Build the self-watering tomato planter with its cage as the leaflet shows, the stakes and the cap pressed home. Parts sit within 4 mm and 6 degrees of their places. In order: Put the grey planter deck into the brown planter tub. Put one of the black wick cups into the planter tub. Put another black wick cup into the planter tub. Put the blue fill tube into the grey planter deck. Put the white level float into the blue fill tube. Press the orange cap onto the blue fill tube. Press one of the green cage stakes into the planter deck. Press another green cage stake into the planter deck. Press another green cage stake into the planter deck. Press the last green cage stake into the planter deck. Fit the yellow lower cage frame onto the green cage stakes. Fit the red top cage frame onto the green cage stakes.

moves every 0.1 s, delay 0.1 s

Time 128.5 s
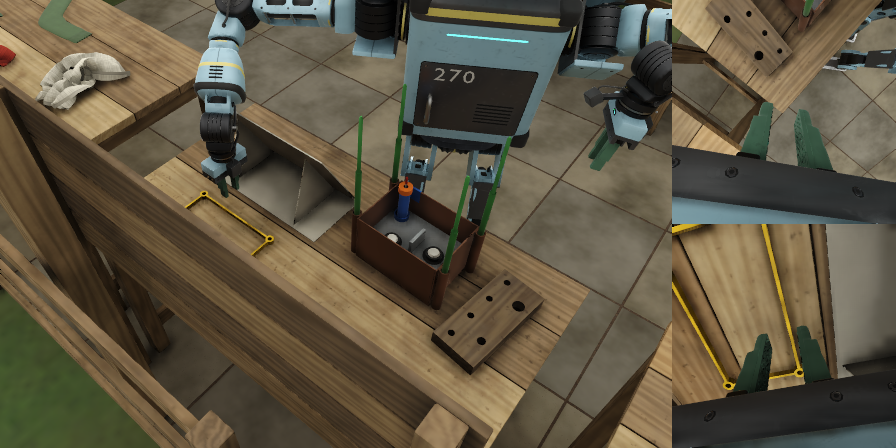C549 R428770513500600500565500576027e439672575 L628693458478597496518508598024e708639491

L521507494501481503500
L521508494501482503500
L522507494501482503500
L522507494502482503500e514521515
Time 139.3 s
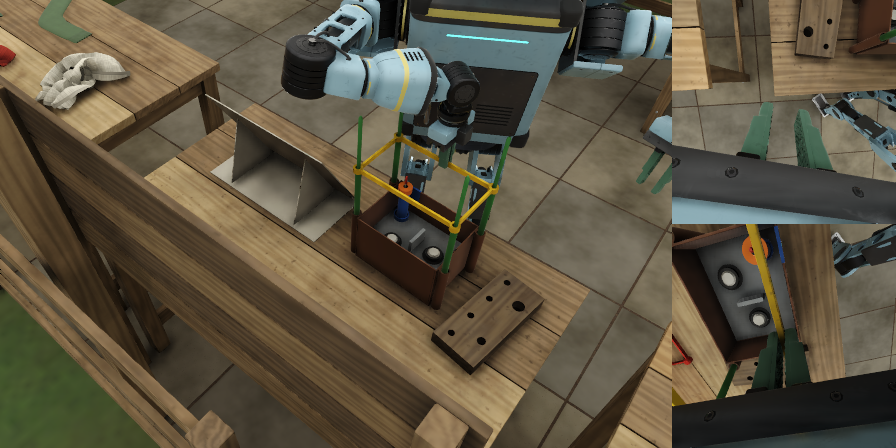C549 R560724491502600498567500574005e484655484 L654702451474595483443499582024e724662511

hold
hold
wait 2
R498492498499501499508
R495485495
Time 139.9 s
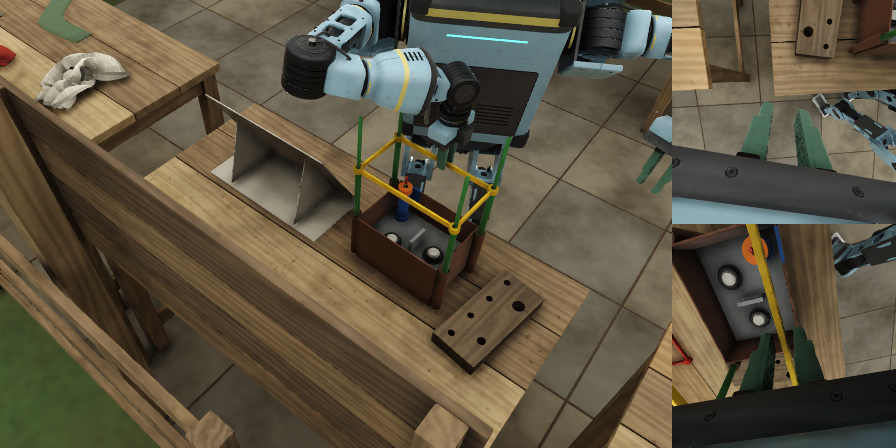C549 R560724491502600498567500574020e484655484 L654702451474595483443499582024e724662511

R486485485499500499500
R476490473499499498500
R468493464499499498500
R463495459498500499500
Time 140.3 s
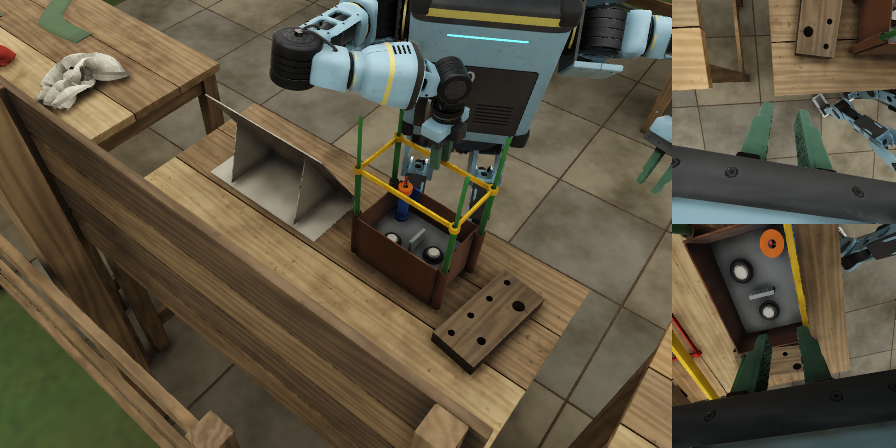C549 R556719486504600497567500574028e476653489 L654702451474595483443499582024e724662511

R462496457498500499500e473503521
R462498458498499498500e476503520
R462501458498499498500
R462507458498499498500
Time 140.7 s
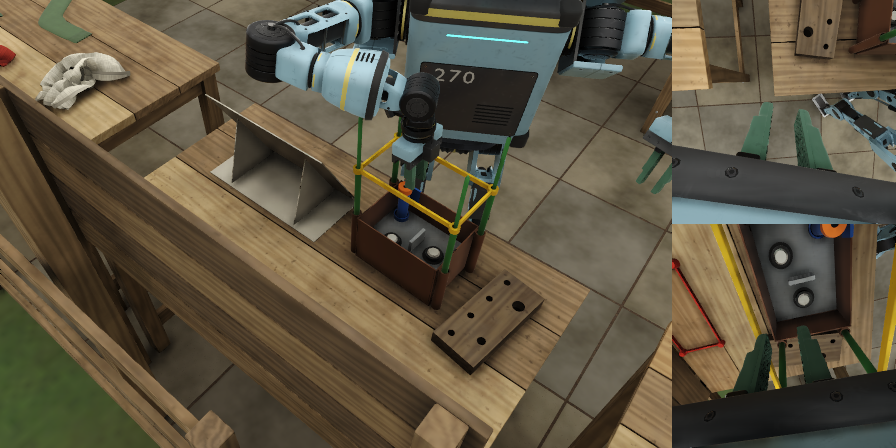C549 R538717467507600494567500575028e464655498 L654702451474595483443499582024e724663511

R463512458
R464518460498499499500
R465523461498499499500
R467526464498500498500
